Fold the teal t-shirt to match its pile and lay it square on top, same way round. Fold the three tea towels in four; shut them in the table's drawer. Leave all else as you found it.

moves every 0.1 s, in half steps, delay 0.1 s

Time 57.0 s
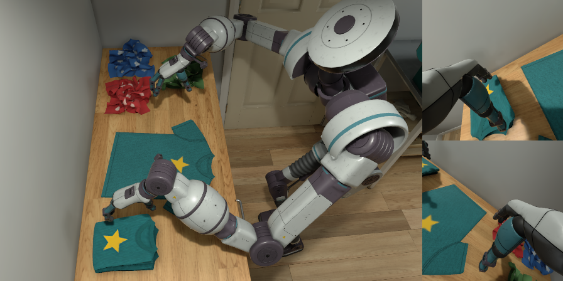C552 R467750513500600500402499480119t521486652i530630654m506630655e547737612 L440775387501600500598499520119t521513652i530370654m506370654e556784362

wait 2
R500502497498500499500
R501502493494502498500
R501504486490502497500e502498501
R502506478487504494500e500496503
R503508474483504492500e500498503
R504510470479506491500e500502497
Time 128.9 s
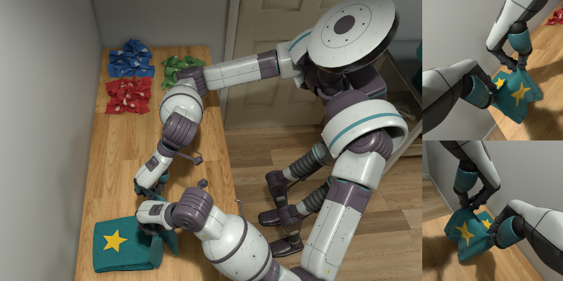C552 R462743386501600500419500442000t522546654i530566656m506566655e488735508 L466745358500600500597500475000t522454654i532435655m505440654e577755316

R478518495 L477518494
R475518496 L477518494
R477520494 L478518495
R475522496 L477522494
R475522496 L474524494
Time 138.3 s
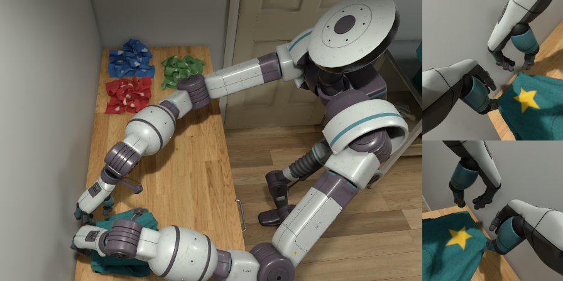C552 R415767377493600499419493442027t521534653i529582654m506582655e490735495 L420768349493600499597507475026t522465653i530419655m506419654e553756333

hold
hold
R500500500
R508504512497504497500t500496500i500503500m500504500 L512502492501494498500t500504500i500496500m500496500
R521512535492512494500t500493500i500507500m500507500 L533510475508486496500t500508500i500493500m500493500
R531520553490520490500t500492500i500508500m500508500 L551516462512478494500t500509500i500492500m500492500
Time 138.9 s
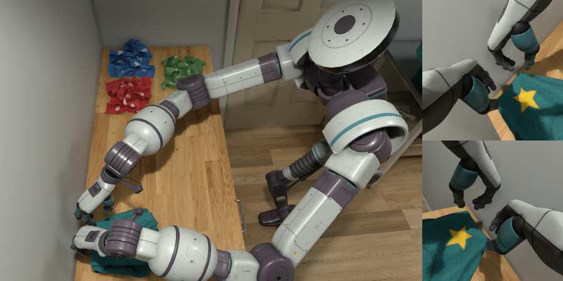C552 R415767377493600498418493443028t521534653i529582654m506582655e490736496 L420768348493600499597506477028t522466653i530418655m506418654e553757333

R536522557489522488500e509538566 L557516458514476496500
R536518557489522488500 L557516458514474496500
R535520559490522490500 L557518458515474494500
R536522557492522488500 L557518458513474493500
R536522557490522487500 L557518458513476493500
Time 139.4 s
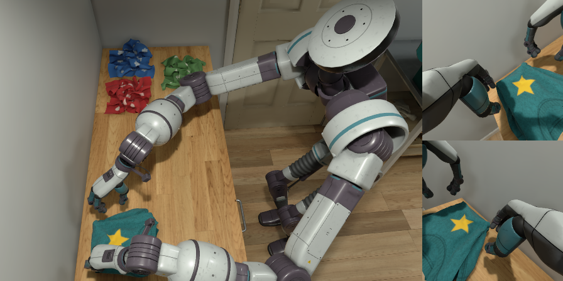C552 R424772391500599489409496460044t521526653i530590655m506590655e493746512 L434772339496599510600504498044t522474653i530410655m506410654e567762327

R532526546490520490500 L548522466512478494500
R526534528492516494500 L534530484510482498500
R520540511494514498500e516528518 L521536496507486501500
R516544505494512498500 L517542501506488499500
R516544505496512499500 L516540500506488499500
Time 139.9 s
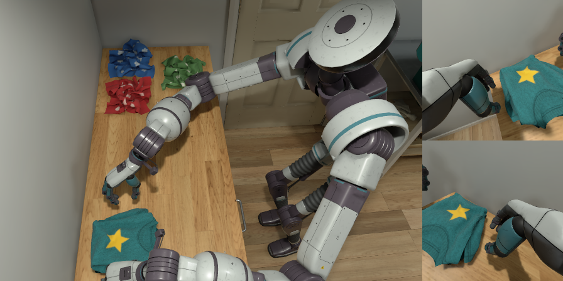C552 R431779401504598480403499475044t521526653i529590655m506590655e498755522 L445779333496598519599500517044t522474653i530410655m506410654e578768324

R517542508496512499500 L517538501506488502500
R517540508494512498500 L518538499506488502500
R515540507494512498500 L518540499506488502500
R513534503496510499500 L513530503504492501500
R508516493 L505518509503496500500
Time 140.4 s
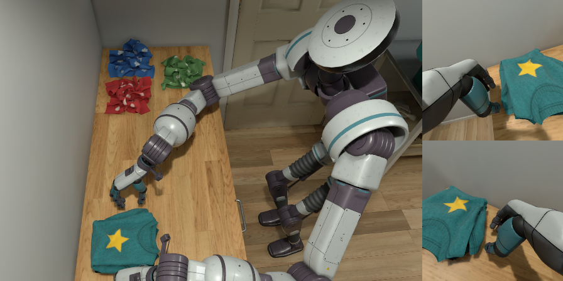C552 R435790402504597475401500486044t521526653i529590655m506590655e503763525 L449788333493597524596500527044t522474653i530410655m506410654e586774325

R506502487 L498502512
R503496484 L497498513
R503498484 L497498513
R503496484e493494489 L497500513
R504496485 L497498513
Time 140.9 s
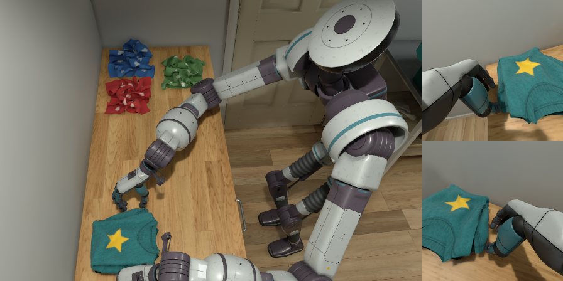C552 R437791399503596474401500488044t521526653i529590655m506590655e504765523 L449790335493597525596500529044t522474653i530410655m506410654e587776327

R503498487 L497498513
R503498484 L497498513
R503496484 L497500513
R503496484 L497500513
R504496485 L497500513
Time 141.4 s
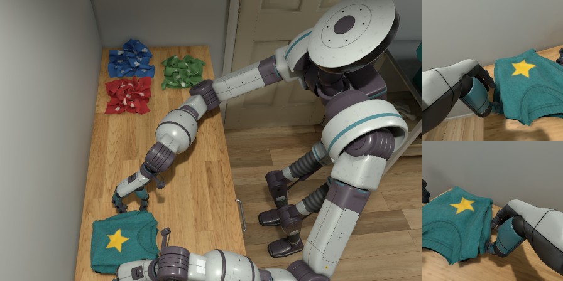C552 R437791396503596474401500488044t521526653i529590655m506590655e503764519 L449790338493597525596500529044t522474653i530410655m506410654e586777328

R504496485 L497500513
R504496485 L497498513
R501498486 L497498513
R501498486 L497500513
R502498488 L498500512
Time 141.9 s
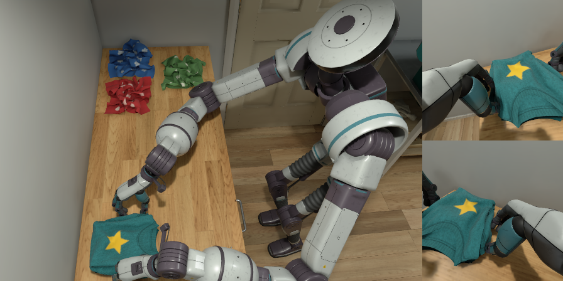C552 R438790392503596474401500488044t521526653i529590654m506590655e502764516 L448790342493597525596500529044t522474653i530410655m506410654e584777329

hold
R503500497i501500500
hold
Lt500500501
hold
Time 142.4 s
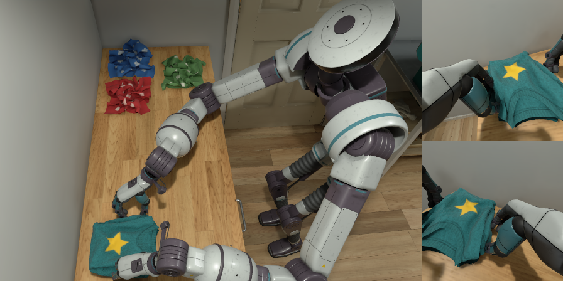C552 R439789390503597474401500488044t521526653i530590654m506590655e502764515 L448790343493597525596500529044t521475653i530410655m506410654e584777329

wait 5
R498500506 L501500493t500499499
R497500513 L503500484
R495500519 L503500480
R495500519 L504500483t500501500
R495500519501500498500e497494516 L504500483
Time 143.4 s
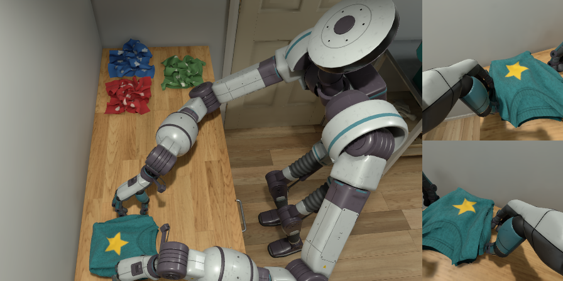C552 R438789392503596474401500488044t521526653i530590654m506590655e502764516 L448790341493597525596500529043t522473653i530410655m506410654e585777328

R496500517e497492516 L503498480
R496500517e497494516 L503498480
R497496516 L505496481
R502476514503496500500 L506476487497504500500
R504450511504490501500 L506450492494508501500
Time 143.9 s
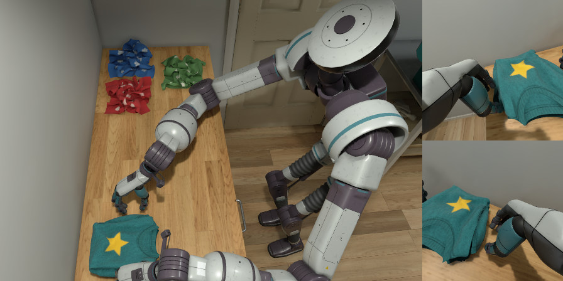C552 R437789397503597474401500488044t521526653i530590654m506590655e502763521 L449789336493597525596500529044t521474653i530410655m506410654e586776327

R508436509506488502500 L507436498493512499500
R510438510507488501500 L507438501494512498500
R508438509506488499500e479462507 L508438499494512498500
R507438508506488499500e479460507 L507436498494512498500
R508436506507488501500e481462505 L507436498494514498500
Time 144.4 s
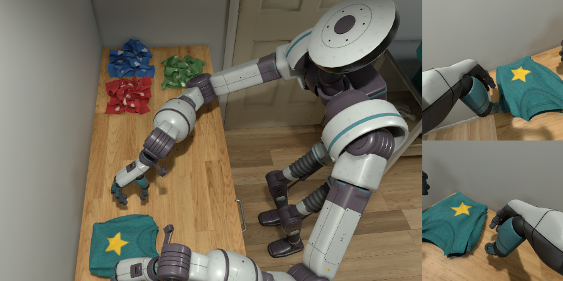C552 R439777400504598479402500480044t521526653i530590654m506590655e498756523 L451777335495598521598501521044t521474653i530410655m506410654e583769322

R509440508507488501500e483466502 L507442501496512499500
R505462507e487478503 L506464499498508499500
L501486498
hold
R498498499
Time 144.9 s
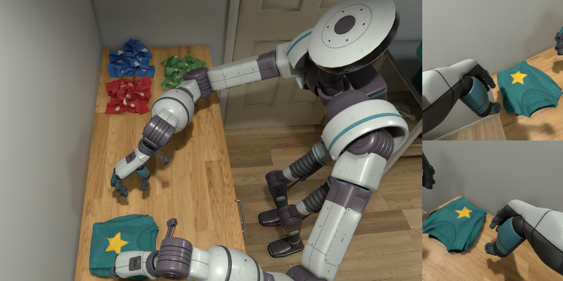C552 R441764401505599484404500471044t521526653i530590654m506590655e494750523 L453764335498598517599500512044t521474653i530410655m506410654e580763319

hold
L502500501
hold
R500502500500498500500 L502500501
hold
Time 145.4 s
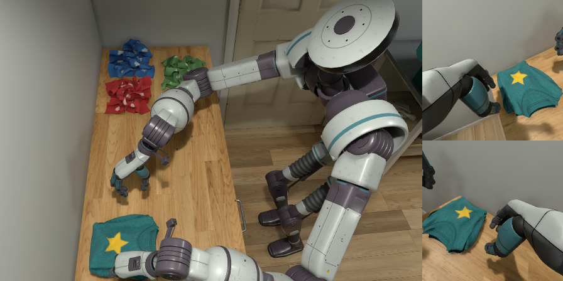C552 R441764401505599484404501472044t521526653i530590654m506590655e494749523 L452764335498598517599500512044t521474653i530410655m506410654e580763319

hold
hold
R479504481502494504500 L475506508493508502500
R460510460505488509500 L452512515488516506500
R447516447508484512500 L437518521487520507500
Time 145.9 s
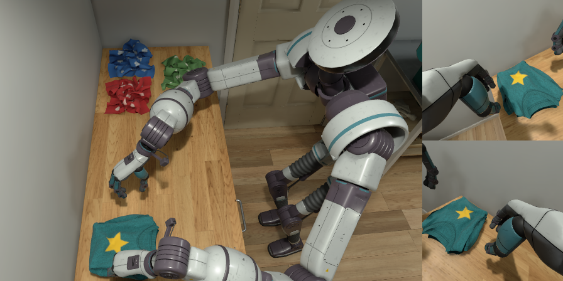C552 R440764400505599484405500469044t521526653i530590654m506590655e494749522 L451764335498599516599501510044t521474653i530410655m506410654e579763320

R447518447508482512500 L437520518488520508500
R450514447508482512500 L438518520488520508500
R453512450507482513500e492476453 L442514520488520508500
R453514450507482513500e492474453 L441516522488520508500
R450514450507482513500 L440516521488520508500
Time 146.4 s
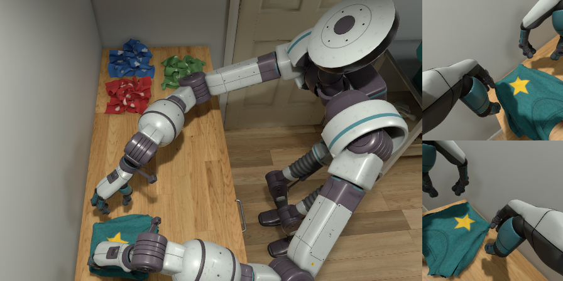C552 R425768386496600493412493454044t521526653i530590654m506590655e492744509 L434769340493600505599507490044t521474653i530410655m506410654e568762325

R449518449507482513500 L440520521487520507500
R452516451506484512500 L442516518488520508500
R465518467504490508500 L457520512492512507500
R479520481 L475522506
R486522489 L486524502499500502500
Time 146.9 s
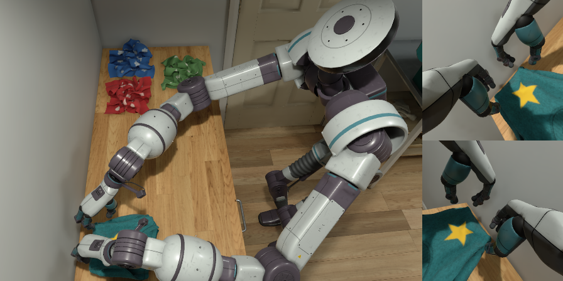C552 R414772376489599498419490443044t521526653i530590654m506590655e491739496 L420774344488599497596511475044t521474653i530410655m506410654e558760332

R486526492 L484522500
R485526490 L484524500
R486526492 L484524500
R492524494 L490526500
R498524499 L496522499
